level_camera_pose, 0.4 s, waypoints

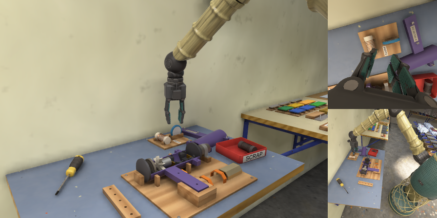R 48 299 1004, 1 100 8, 99 -2 12, 39. Base. Camera 411, 0 25 97, 100 -1 0
R512575501501600508599498512039 B500500500

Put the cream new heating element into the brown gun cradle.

R499576504500600501582500557039
